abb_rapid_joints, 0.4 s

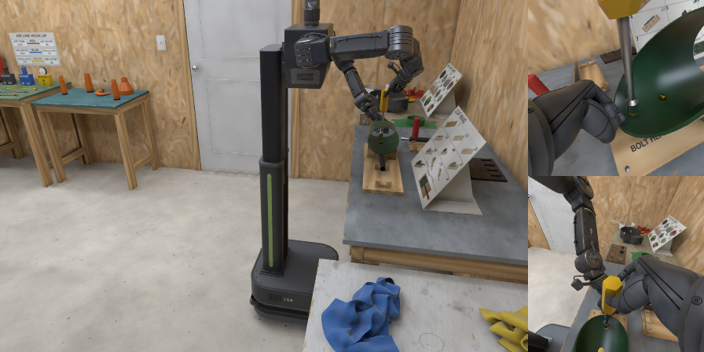R joints 100 9 -117 91 -29 35 153, 378 132 1156, -53 9 -85, 18 98 0, 11, tips 11 25 104, 13 60 104, 5 38 52, -9 36 47, -19 36 42. L joints 35 64 -89 117 -12 -29 116, 379 158 947, 1 -50 -86, -100 3 -3, 0, tips 17 -37 68, 16 -31 100, 5 -36 63, -9 -34 55, -19 -32 50. Torso joints 923. Base. Camera 270 -1672 1595, -23 87 -43, 97 24 -3
T_ROB_R: MoveAbsJ [99.5,9.5,-117.4,91.3,-28.5,35.0,152.7], vmax, fine, tool0;
T_ROB_R: g_MoveTo 11.2;
T_ROB_R: Set_thumb [11.0,25.2,103.5];
T_ROB_R: Set_index [12.8,60.3,104.2];
T_ROB_R: Set_middle [5.4,37.7,52.3];
T_ROB_R: Set_ring [-8.8,36.3,46.5];
T_ROB_R: Set_little [-18.5,35.5,42.3];
T_ROB_L: MoveAbsJ [35.1,64.1,-89.4,117.2,-12.4,-28.9,115.8], vmax, fine, tool0;
T_ROB_L: g_MoveTo 0.0;
T_ROB_L: Set_thumb [17.4,-37.4,67.8];
T_ROB_L: Set_index [16.2,-31.2,99.8];
T_ROB_L: Set_middle [4.9,-36.1,62.7];
T_ROB_L: Set_ring [-8.6,-33.9,55.3];
T_ROB_L: Set_little [-19.0,-32.2,50.5];
Set_torso [923.4];
Set_base [0.0,0.0,0.0];

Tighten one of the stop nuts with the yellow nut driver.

T_ROB_R: MoveAbsJ [99.8,9.5,-117.0,91.1,-28.2,35.9,152.6], vmax, fine, tool0;
T_ROB_R: g_MoveTo 0.0;
T_ROB_R: Set_thumb [17.3,61.9,82.7];
T_ROB_R: Set_index [20.7,16.9,79.4];
T_ROB_R: Set_middle [5.4,37.7,52.2];
T_ROB_R: Set_ring [-9.0,36.5,46.3];
T_ROB_R: Set_little [-18.2,35.5,42.3];
T_ROB_L: MoveAbsJ [34.8,63.8,-89.3,116.8,-12.8,-28.8,116.0], vmax, fine, tool0;
T_ROB_L: Set_thumb [17.3,-37.5,67.8];
T_ROB_L: Set_index [15.2,-34.8,101.8];
T_ROB_L: Set_middle [4.9,-35.8,63.1];
T_ROB_L: Set_ring [-8.7,-33.9,55.2];
T_ROB_L: Set_little [-19.0,-32.2,50.4];
Set_base [-0.1,0.0,0.0];
